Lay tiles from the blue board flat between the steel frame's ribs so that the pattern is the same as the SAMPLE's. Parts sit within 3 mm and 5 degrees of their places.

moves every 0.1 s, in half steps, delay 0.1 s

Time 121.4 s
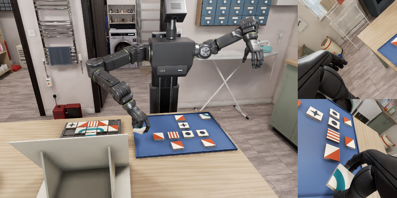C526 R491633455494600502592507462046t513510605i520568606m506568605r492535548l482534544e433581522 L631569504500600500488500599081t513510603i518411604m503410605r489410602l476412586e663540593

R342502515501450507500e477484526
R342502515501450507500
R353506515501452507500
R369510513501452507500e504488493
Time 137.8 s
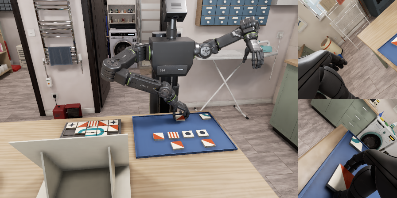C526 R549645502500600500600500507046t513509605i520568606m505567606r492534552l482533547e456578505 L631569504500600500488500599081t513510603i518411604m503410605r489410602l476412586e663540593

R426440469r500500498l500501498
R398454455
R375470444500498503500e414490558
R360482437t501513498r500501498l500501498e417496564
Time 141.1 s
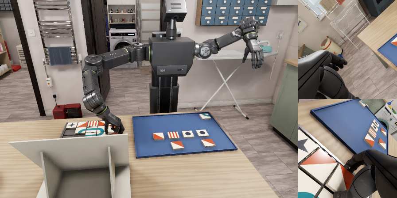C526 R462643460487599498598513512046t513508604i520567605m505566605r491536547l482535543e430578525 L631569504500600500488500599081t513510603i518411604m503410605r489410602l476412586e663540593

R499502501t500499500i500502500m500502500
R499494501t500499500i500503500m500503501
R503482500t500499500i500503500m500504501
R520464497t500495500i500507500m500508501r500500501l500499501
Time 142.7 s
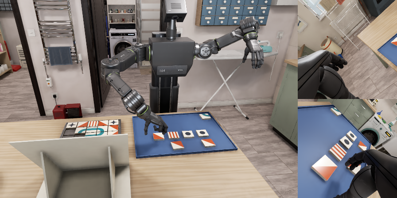C526 R518634446498600501599501516068t513499604i520579606m505579605r491534555l482533550e461577503 L631569504500600500488500599081t513510603i518411604m503410605r489410602l476412586e663540593

R622518474499498496500e621520466
R596534480
R568546486
R538540493
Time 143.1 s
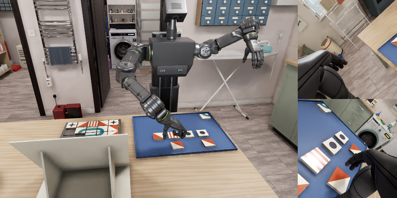C526 R535639442500600501599500517068t513499604i520579606m505579605r491534556l482533550e478581499 L631569504500600500488500599081t513510603i518411604m503410605r489410602l476412586e663540593

hold
hold
hold
hold
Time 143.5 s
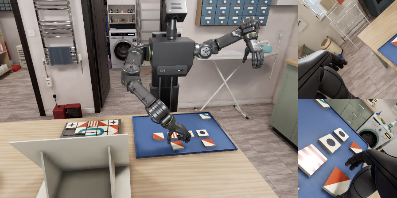C526 R538642442500600500599500517068t513499604i520579606m505579605r491534556l482533550e481583499 L631569504500600500488500599081t513510603i518411604m503410605r489410602l476412586e663540593

hold
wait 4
R497514503t500506500i500495500m500495500
R497526503t500512500i500490500m500489500
R497530503t500512500i500489500m500489500
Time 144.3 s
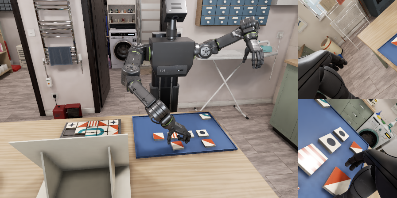C526 R538643442500600500599500517063t513501604i520577606m505577605r491534556l482533550e481583499 L631569504500600500488500599081t513510603i518411604m503410605r489410602l476412586e663540593

R497524503t500503500i499500500m500499500
Rt500507500i499497500m500497500r500500498l500500499
Rt500511499i499496500m500495499l500500498
Rt500513499i500493500m500493499r500500497
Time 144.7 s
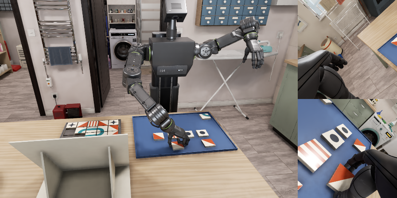C526 R537646442500600500599500517048t513510605i519571606m505571605r491534555l482533550e483586499 L631569504500600500488500599081t513510603i518411604m503410605r489410602l476412586e663540593

Rt500512499m500492499l501500498
Ri500494500r500500498l501500498
R497498503i500494499r500500498
R497486503r500500498l500500498
R494472503500502500500t501512498r500500498l500500498
R483450503500512500500
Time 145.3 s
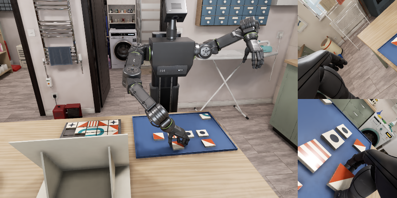C526 R537645442500600500599500516046t513511605i520569605m505569605r492534551l482533546e482585499 L631569504500600500488500599081t513510603i518411604m503410605r489410602l476412586e663540593

R466436506500526500500r500500498l500500498
R438440509500548500500e388448516
R415452512500564500500
R395468515501576499500t501512499r500501498l500501499
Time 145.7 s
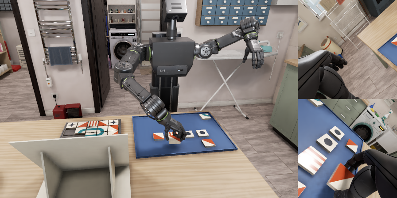C526 R530636442499600500600501495046t513511604i520569605m505569605r492534549l482533544e466578501 L631569504500600500488500599081t513510603i518411604m503410605r489410602l476412586e663540593

R386480516501580499500
R380488516501582499500e386450558 Le499496499
R378492515501582499500e403450558
R378494515501580499500e417446561
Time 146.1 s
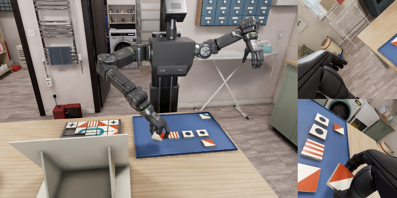C526 R513634444499600500590501457046t513511604i520569605m505569605r492535548l482534543e451572508 L631569504500600500488500599081t513510603i518411604m503410605r489410602l476412586e663540593

R378496515501580499500e428456558
R380496516500580500500e432476560
R378496515500582500500
R378498515500582500500
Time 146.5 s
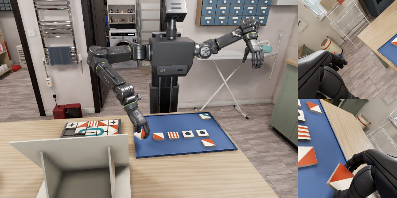C526 R494633446500600500563500422046t513511604i520569605m505569605r492535547l482534543e437564518 L631569504500600500488500599081t513510603i518411604m503410605r489410602l476412586e663540593

R378498515500584500500e446510560
R380498513500584500500e454516555
R378498512501584501500
R377498510500582503500
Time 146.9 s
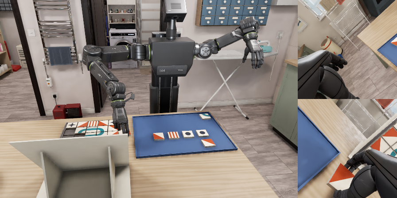C526 R474633448501600500521500402046t513511604i520569605m506569605r492535547l482534543e428565528 L631569504500600500488500599081t513510603i518411604m503410605r489410602l476412586e663540593

R376498512500582503500
R377498513500582503500
R377498513500584503500
R377498513501584501500
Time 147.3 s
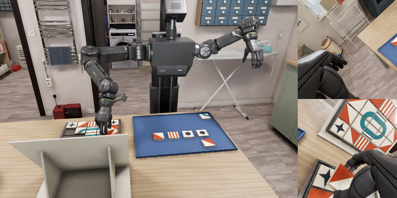C526 R452633450501600500471500404046t513511604i520569605m506569605r492535547l482534543e422568536 L631569504500600500488500599081t513510603i518411604m503410605r489410602l476412586e662540593

R377498513501584501500
R377500513501584501500e500500500
R377500513500584503500e504496493
R377502513500584503500
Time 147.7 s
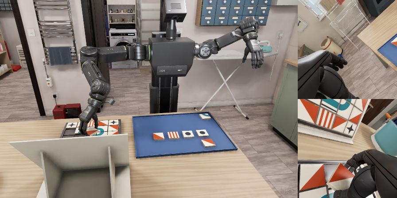C526 R435633451501600500435501424046t513511604i520569605m506569605r492535547l482534543e421569537 L631569504500600500488500599081t513510603i518411604m503410605r489410602l476412586e662540593

R380502513503582503500
R388506513503582503500
R401512512501580501500e525500460
R422524510501568501500e528502457
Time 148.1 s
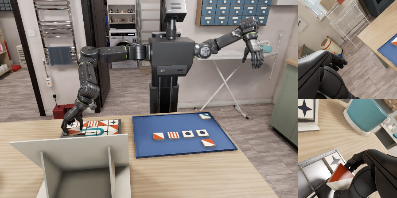C526 R416634453501600500408501460046t513511605i520569605m506569605r492535547l482534543e422569535 L631569504500600500488500599081t513510603i518411604m503410605r489410602l476412586e663540593

R445532507500552503500
R469526506501532501500
hold
hold
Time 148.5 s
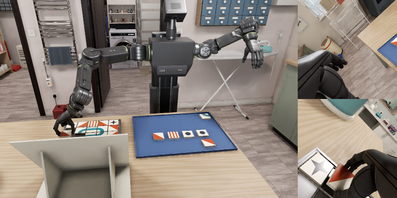C526 R407639454501600500401501488046t513511605i520569605m506569605r492535547l482534543e426570529 L631569504500600500488500599081t513510603i518411604m503410605r489410602l476412586e663540593

hold
hold
R500498503499500501500
hold
hold
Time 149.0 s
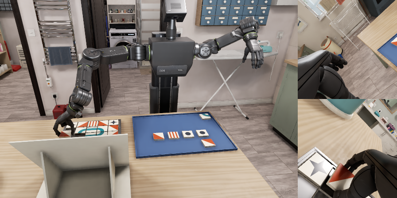C526 R407639454500600500401500488046t513511605i520569605m506569605r492535547l482534543e427570529 L631569504500600500488500599081t513510603i518411604m503410605r489410602l476412586e663540593

R501498501
R501506501
R503520503500498500500
R503528503
R501526504
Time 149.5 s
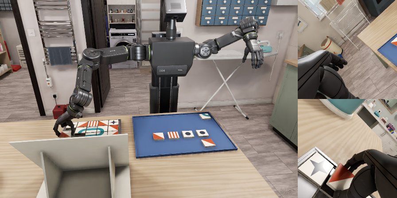C526 R407641454500600500401500488046t513511605i520569605m506569605r492535547l482534543e427570529 L631569504500600500488500599081t513510603i518411604m503410605r489410602l476412586e663540593

R501516504
R500506503
hold
hold
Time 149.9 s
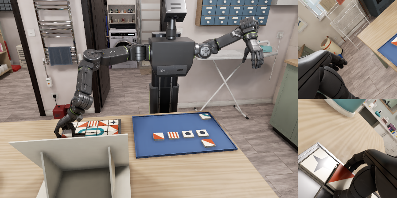C526 R407644454500600500401500487046t513511605i520569605m505569605r492535547l482534543e427572528 L631569504500600500488500599081t513510603i518411604m503410605r489410602l476412586e663540593

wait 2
R500502503t500510499i499496500m500495499r500501500l500501500
Rt500503500i500499500m500498500
Rt500499500i500501500m500501500r500499500l500499500
Rt500499500i500501500m500501500r500499500l500499500
R500492503t500498500i500502500m500502500
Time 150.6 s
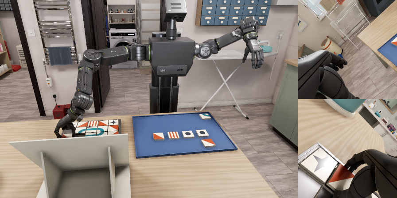C526 R407644454500600500401500487047t513510605i520570605m506569606r492535548l482535543e427572528 L631569504500600500488500599081t513510603i518411604m503410605r489410602l476412586e663540593

R501480501t500498500i500503500m500503500
R518462499500494500500t500494500i500507500m500506500r500500501l500500501
R542446497500488500500t500491500i500508500m500508500l501499502
R575448495500478500500r500500504l501499504
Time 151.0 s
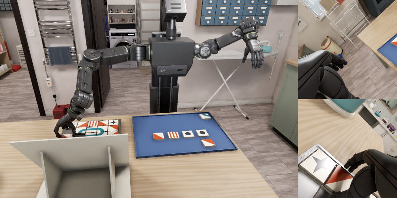C526 R407642454500600500401500487054t513507605i520573605m506573606r492534548l481534543e427571529 L630569504500600500488500599081t513510603i518411604m503410605r489410602l476412586e663540593

R602458494500472500500t499496500e501480499
R624474491501468499500e508480491
R639482491501466499500r500500502l500500501e517480480
R647488491501464499500l500500501e524484470
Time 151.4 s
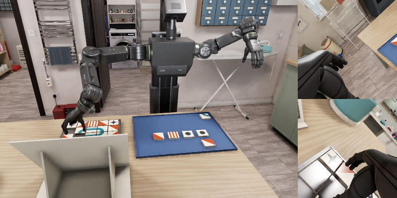C526 R424634452500600500404500471067t513500605i520579605m506579606r492534552l482533547e427567529 L631569504500600500488500599081t513510603i518411604m503410605r489410602l476412586e663540593

R651492495500464500500r500500502l500500501e530488465
R651496498500464500500l500500501e535480462
R651498501500464497500r500500502l500500501e542474457
R650498505501464499500l500500501e548474455
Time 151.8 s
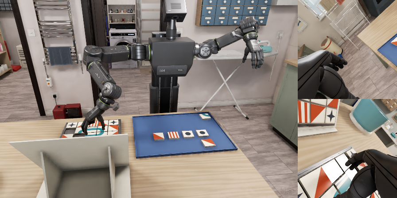C526 R445633451499600500411499455067t512500605i520579605m506579606r492534553l482533548e430565525 L631569504500600500488500599081t513510603i518411604m503410605r489410602l476412586e663540593

R649498509501464499500r500500502l500500502e552474453
R649498515501464499500e559470452
R647498519501464499500e565470452
R647500525500464497500e572466453
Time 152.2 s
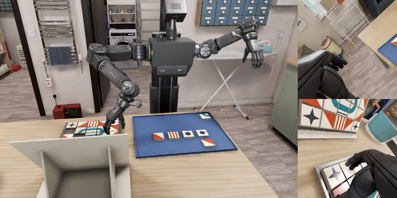C526 R472633453500600500423500436067t512500605i520579605m506579606r492534556l482533550e441559515 L631569504500600500488500599081t513510603i518411604m503410605r489410602l476412586e663540593

R644500531499464499500e575468456
R643498535499464499500e578474459
R642498542500464500500e583470461
R642498548501464499500e592468464
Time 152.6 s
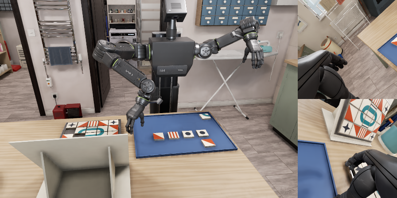C526 R493633456500600499436499424067t512500605i520579605m506579606r492534556l482533550e450555510 L631569504500600500488500599081t513510603i518411604m503410605r489410602l476412586e663540593

R642500553501464499500e595474467
R642500559501464499500e603468473
R640498563501464499500e609468478
R639498567501464499500e610476483
